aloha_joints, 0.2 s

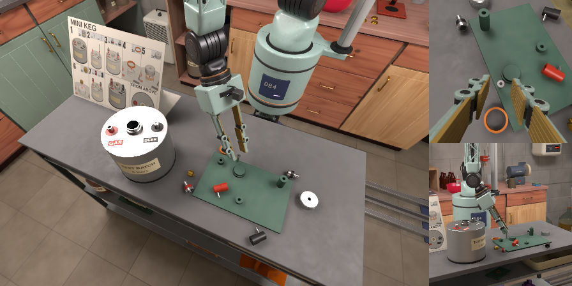R joints 21 39 141 99 30 -1, 567 -30 72, 25 44 -86, 87 -50 0, 40. Torso joints 153. Camera 960 50 671, -53 -22 -82, -40 92 1
[0.374, 0.687, 2.465, 1.730, 0.529, -0.016, 0.23, 0.153]

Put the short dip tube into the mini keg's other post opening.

[0.369, 0.701, 2.467, 1.769, 0.531, -0.053, 0.23, 0.153]
